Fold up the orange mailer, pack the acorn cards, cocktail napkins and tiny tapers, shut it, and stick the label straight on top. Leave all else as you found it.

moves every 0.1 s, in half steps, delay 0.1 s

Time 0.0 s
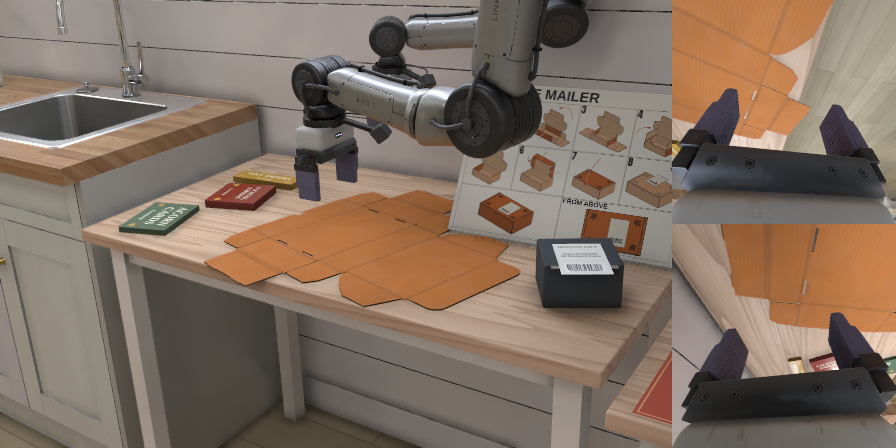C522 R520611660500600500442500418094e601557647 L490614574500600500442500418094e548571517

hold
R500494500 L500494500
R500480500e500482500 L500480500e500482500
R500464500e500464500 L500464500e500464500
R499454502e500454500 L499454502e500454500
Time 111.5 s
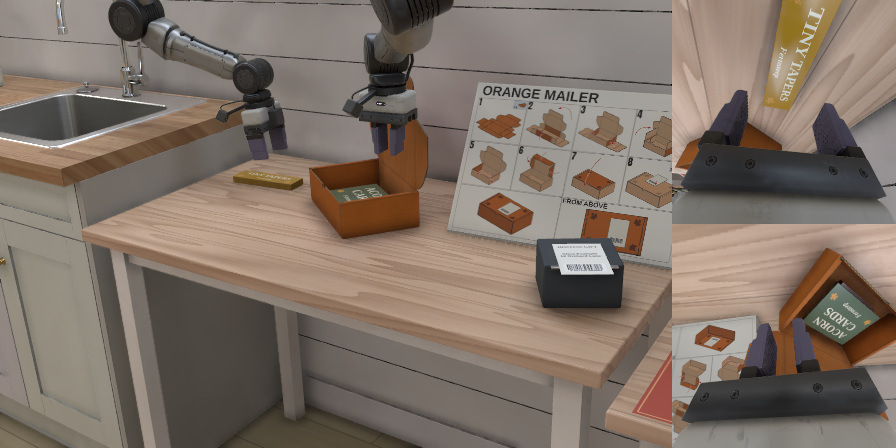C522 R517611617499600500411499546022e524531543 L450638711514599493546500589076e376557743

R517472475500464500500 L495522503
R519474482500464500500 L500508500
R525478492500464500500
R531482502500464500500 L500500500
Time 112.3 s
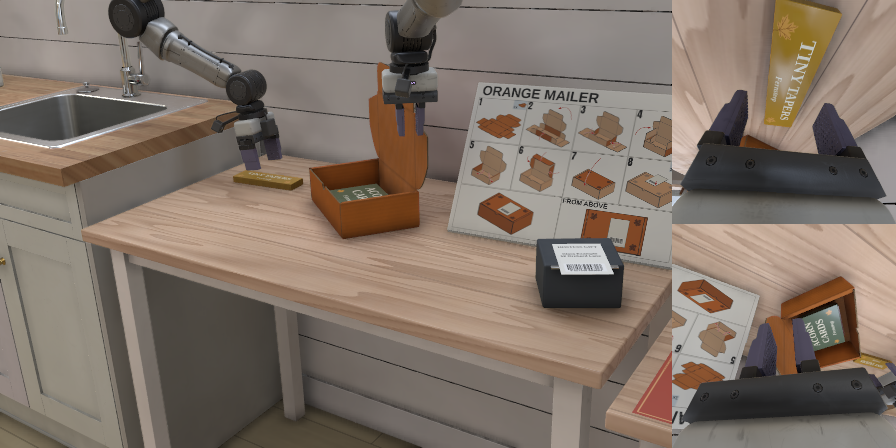C522 R528602614499600500400499495022e534518541 L447643712515599491551500586076e376556745

R536490513500470500500
R528492511502476500500
R515496506500486500500
hold
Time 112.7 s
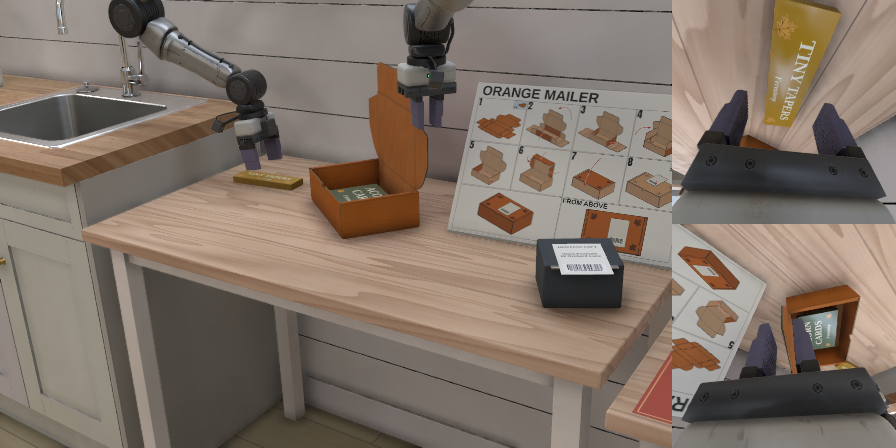C522 R535600616498600500404498473022e537517543 L447643712515599491551500586076e376556745

hold
L502520500500500500486
L503540503
R502500500 L503548503
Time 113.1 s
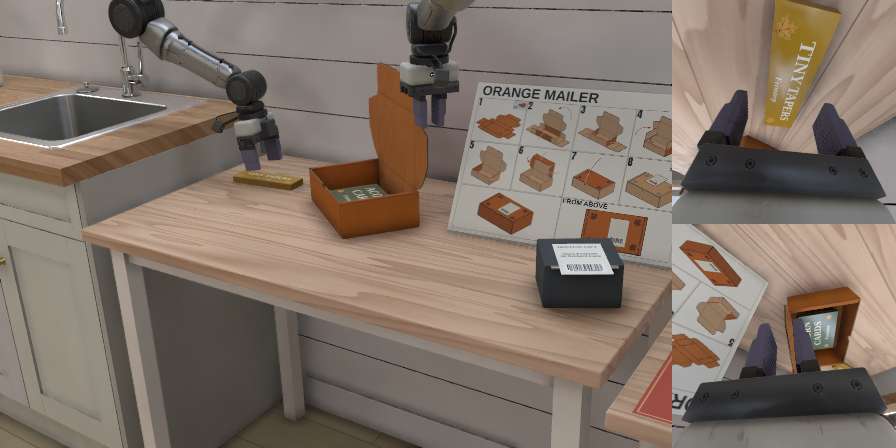C522 R536600617498600499404498471022e538518544 L447646712515599491551500586076e378558743

L500542502
L500526500
L500510500
hold
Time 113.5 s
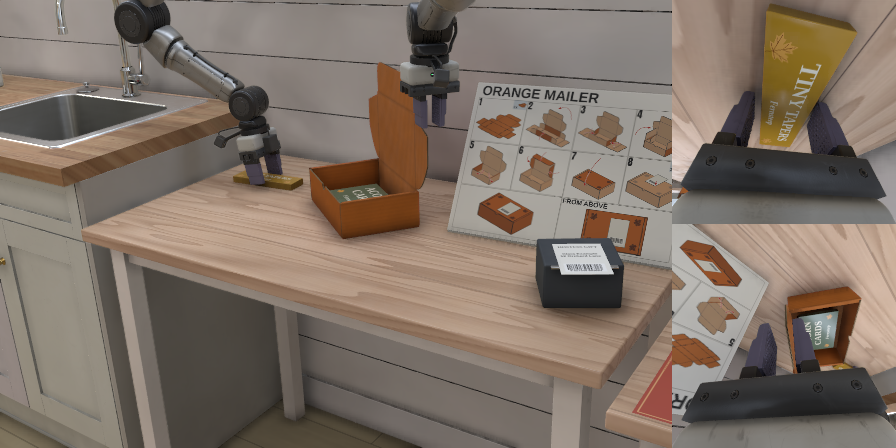C522 R536600617498600499404498471022e538518544 L448653713515599491551500586062e380559742

L500500500500500500485
L500500500
hold
hold
hold
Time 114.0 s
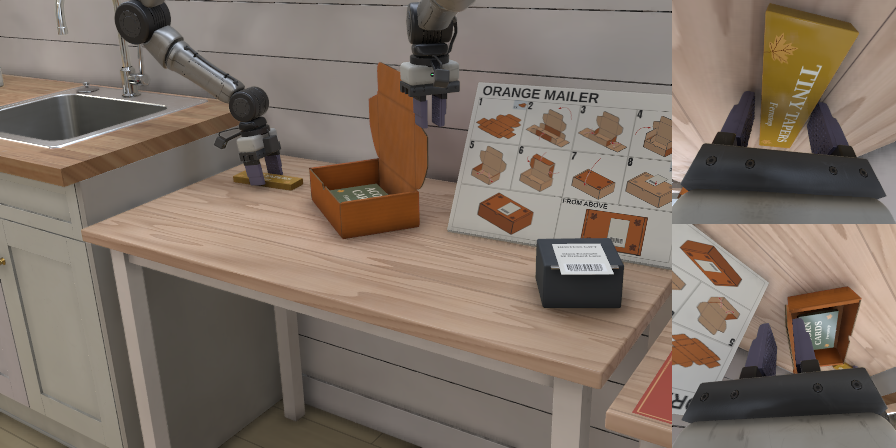C522 R536600617498600499404498471022e538518544 L448653713515599491551500586054e380560742

hold
L500496500
L500474500
L500448500
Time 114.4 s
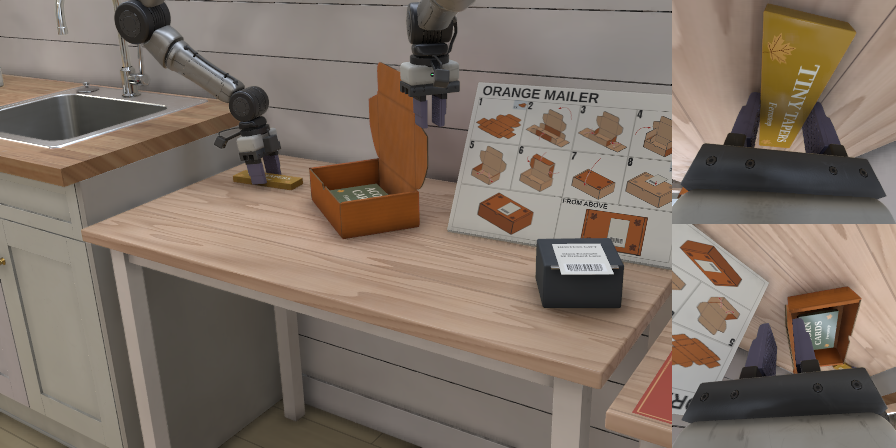C522 R536600617499600499404498471022e538518544 L448651713515599491551500586049e379559742

L500428500
L503420497500502500500
L519422480500508500500
L539434460500514500500
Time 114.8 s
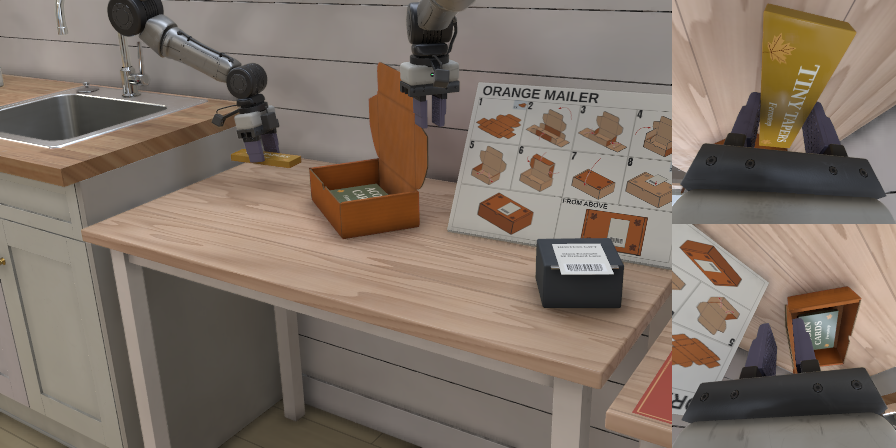C522 R536600617498600499404498471022e538518544 L448638712515599491552500585049e375555746

L559462439498522500500
L570486427500526500500
L576496420500528500500
L576498420500528500500
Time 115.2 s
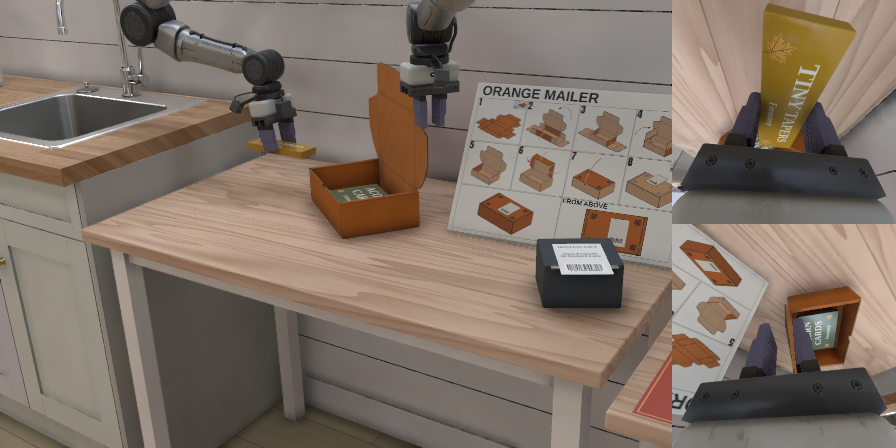C522 R536600617499600499404498471022e538518544 L461631699513599489565500576049e383561742

L575500422500530500500
L575500422500530500500
L575498422498530500500
L575498422498528500500
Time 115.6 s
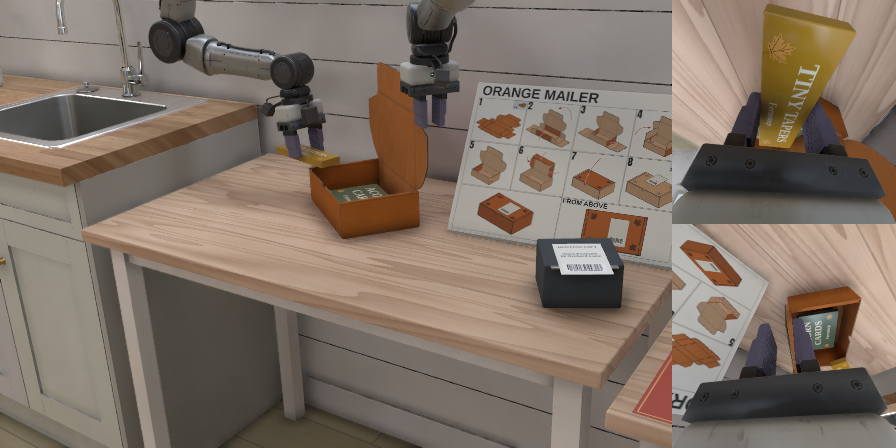C522 R536600617499600499404498471022e538518544 L478631681510598486581500558049e405572730

L574498422500528500500
L574498422500528500500
L575498424500528500500
L572498427500528500500
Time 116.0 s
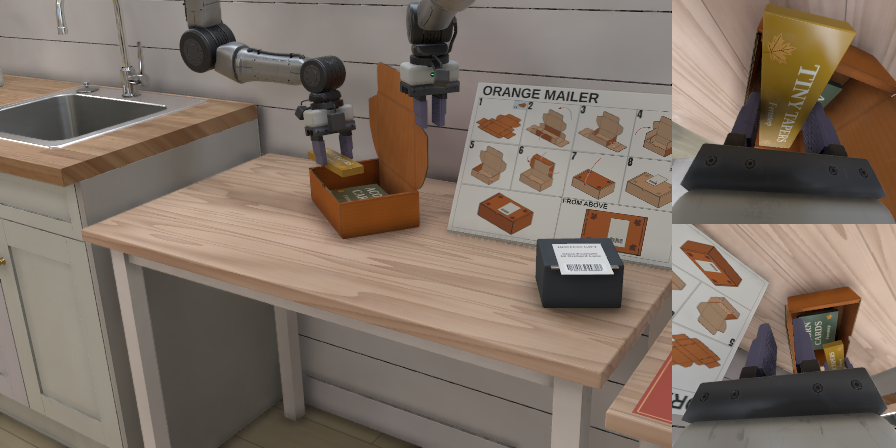C522 R536600617499600499404498471022e538518544 L492630666507599484590500543049e420575722

L556498440500522500500
L540498456500516500500
L520500478
hold
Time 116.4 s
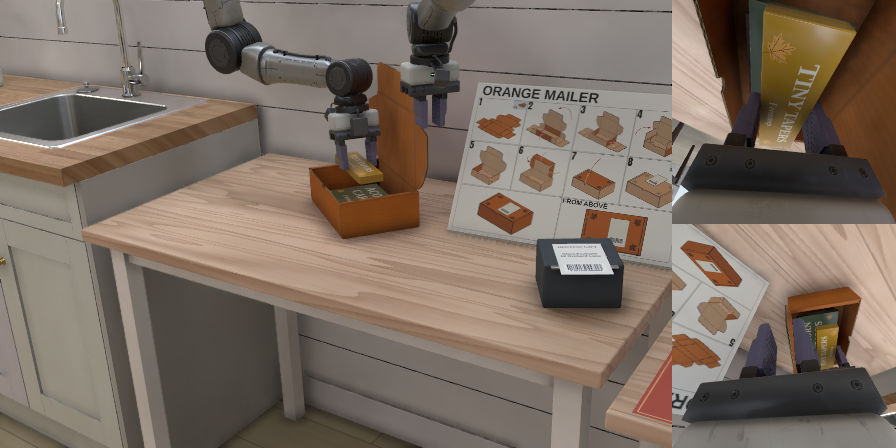C522 R536600617499600499404498471022e538518544 L503630655505599484596500529049e436575713

L500500500498500500500
L498500501
hold
L500502500
